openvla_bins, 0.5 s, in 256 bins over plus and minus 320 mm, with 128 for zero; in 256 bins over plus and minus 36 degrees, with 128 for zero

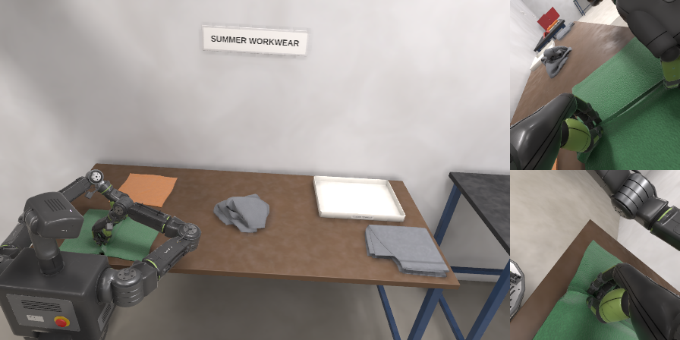R -642 309 1599, -5 85 53, -99 -10 6, 0, tips 19 44 122, 24 60 126, 4 58 125, -13 54 122, -27 56 109. L -623 216 1755, -4 86 52, -99 -9 7, 0, tips 19 -45 122, 22 -62 126, 4 -58 125, -12 -54 122, -28 -56 109. Base. Camera 1154, 5 -85 -52

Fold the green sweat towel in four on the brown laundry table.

129 111 117 128 128 128 0 128 128 128 128 128 128 128 128 128 128 128 128 128 128 128 129 111 117 132 129 128 0 128 127 128 128 128 128 128 128 128 128 129 128 128 128 128 128 128 128
